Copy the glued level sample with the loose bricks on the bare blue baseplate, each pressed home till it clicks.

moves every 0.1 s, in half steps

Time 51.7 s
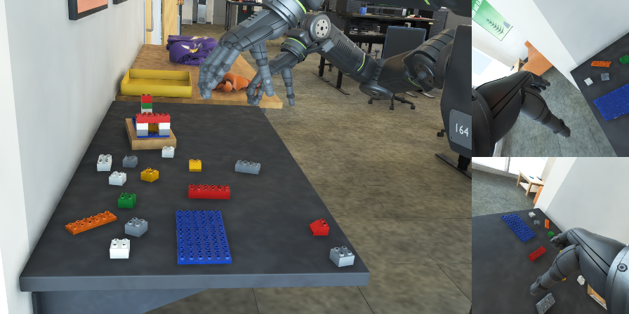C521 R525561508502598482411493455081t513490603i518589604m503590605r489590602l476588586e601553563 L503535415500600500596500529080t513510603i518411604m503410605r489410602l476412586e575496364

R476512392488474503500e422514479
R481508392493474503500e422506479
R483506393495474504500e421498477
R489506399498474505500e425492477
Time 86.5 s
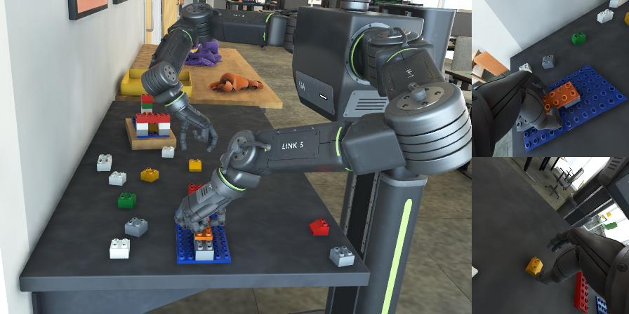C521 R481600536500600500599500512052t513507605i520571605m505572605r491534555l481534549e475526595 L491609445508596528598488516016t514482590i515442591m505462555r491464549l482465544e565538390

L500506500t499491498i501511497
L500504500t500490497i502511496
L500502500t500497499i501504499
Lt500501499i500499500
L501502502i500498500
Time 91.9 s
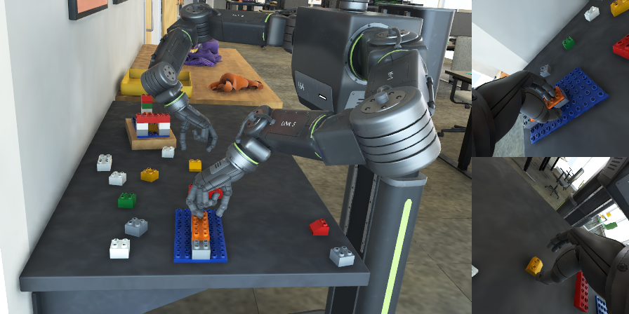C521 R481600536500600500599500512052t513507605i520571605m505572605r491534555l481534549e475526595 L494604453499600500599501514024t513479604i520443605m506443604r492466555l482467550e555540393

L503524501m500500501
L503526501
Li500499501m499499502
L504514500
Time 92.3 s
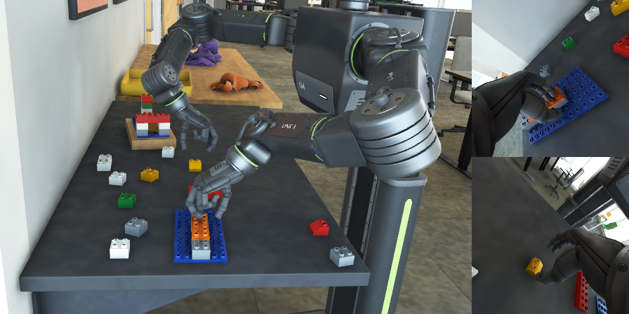C521 R481600537500600500599500512052t513507605i520571605m505572605r491534555l481534549e475526595 L494605453498600500599502514022t513479604i519444604m505444604r492466555l482467550e555541393

L504496500i501498502m500498503
L506482493i501497502
L507472481
L508472461m500498501
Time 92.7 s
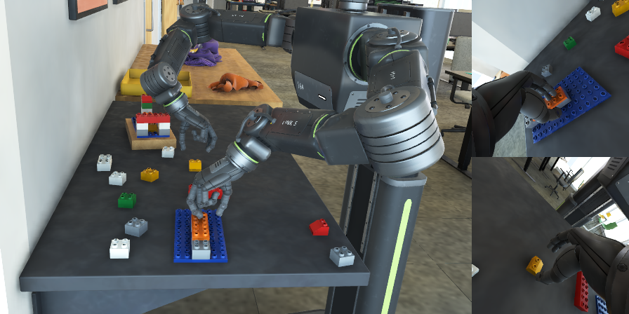C521 R480600536500600500599500512052t513507605i520571605m505572605r491534555l481534549e475526595 L494602451500600500599500514025t513479604i520441606m505442606r492466555l482467550e556540392

L514480434i500501499m500500499
L514494421
L514508425m500501499
L509516447
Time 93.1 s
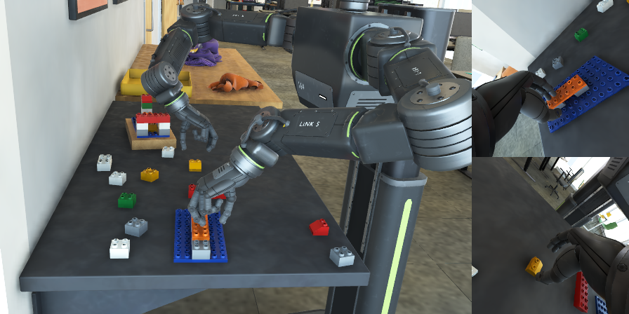C521 R481600536500600500599500512052t513507605i520571605m505572605r491534555l481534549e475526595 L496602439500600500599500514024t513479604i520443605m505442605r492466555l482467550e569536390

L504518471
L502518490
L502518499
L503520501
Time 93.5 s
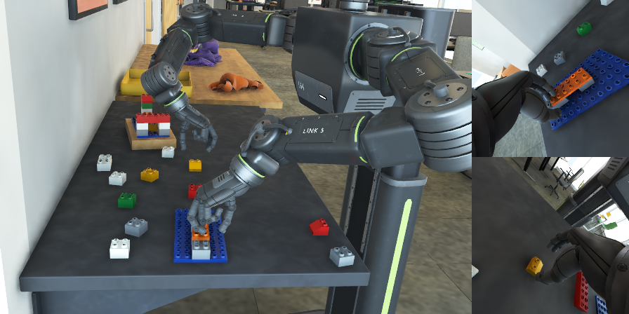C521 R481600537500600500599500512052t513507605i520571605m505572605r491534555l481534549e475526595 L496604437499600500599501514024t513479604i520443605m505443604r492466555l482467550e571536390

L504526500
L505526502
L505526502m500498503
Lm500497505
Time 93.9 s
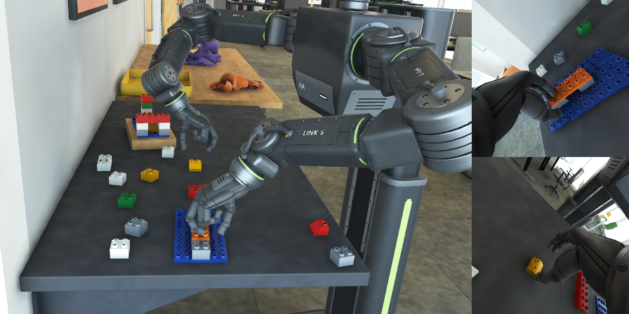C521 R481600537500600500599500512052t513507605i520571605m505572605r491534555l481534549e475526595 L496605437498600499599502514023t513479604i520443605m505444601r492466555l482467550e571536390

hold
Lm501496506
Lm501495507
Li500498500
Li500497501m501493508
R502502499 L509522500
R501522497500498500500e496498486 L509516500m501492508e496504502
R503546497e489496472 L509510500e496496500
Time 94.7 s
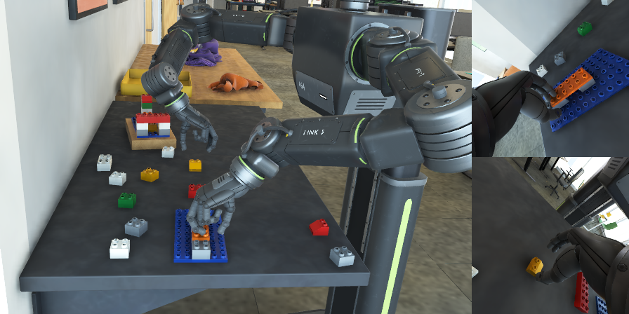C521 R481601537500600500599500512052t513507605i520571605m505572605r491534555l481534549e474526595 L496604437497600499599503514023t513479604i520442606m505445603r492466555l482467550e571536390

R500558496e488496466 L507502501m501492507
R501558497e488506470 L507496501i500501500m501492506
R502540499e493506481 L505498502m501491504
R504522500t500501500i500498500m500498500l501499501
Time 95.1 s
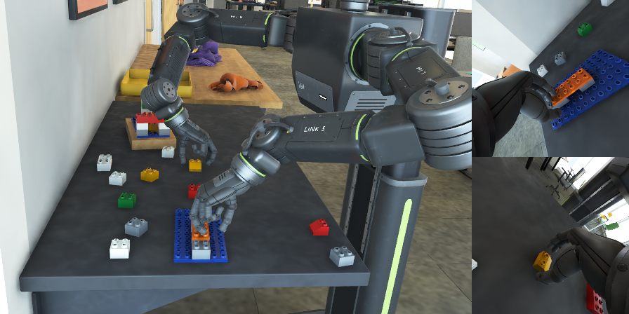C521 R481610536500600500599500513052t513507605i520571605m505572605r491534555l481534549e473527590 L497603437499600500599501514024t513479604i520442606m506443608r492466555l482467550e571535389

Rt500507500i500492500m500492500 Lm500492502
R501502502t500511500i500488500m500488500
Rt500511500i500488500m500488500 L501502502m500493501
Rt500506500i500495500m500495500
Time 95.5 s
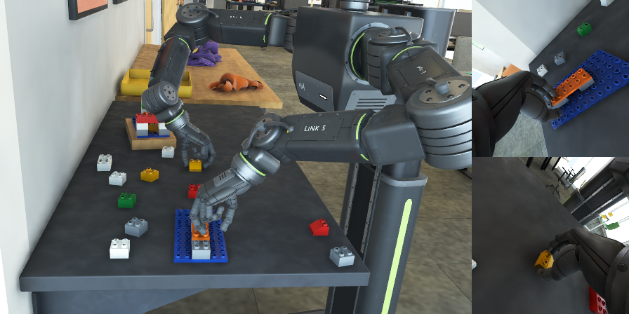C521 R481611536500600500599500513032t513516605i520561605m505561605r491534555l482533550e473527589 L497603437499600500599501514024t513479604i520442606m505442608r492466555l482467550e571535389

Rt500504500i500497500m500496500 Lm500494500
Rt500506498i500497499m500497499
Rt501520494i499489497m500490497r500500498l500500498 Lm500503498
Rt503532488i498484495m500485494 Lm500505497
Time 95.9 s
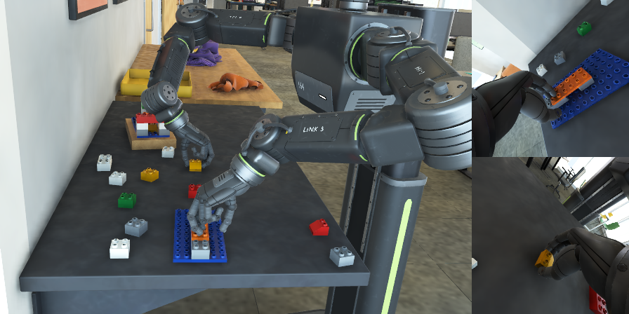C521 R481611536500600500599500512028t513519604i520559605m505559605r491534555l482533550e473527589 L497603437500600500599500514027t513479604i520442606m506437608r492466555l482467550e571535389

Rt503528490i498486496m500487495r500500498l501500498
R501496502t503526491i498486496m499487495r500500498l501500498 L503498501m500503499
R499478498500504500500t502523493i498487497r500500498 L501482502
R496458495500510500500t502520494i499488497m499489496r500500498l500500498 L500462500500502500500
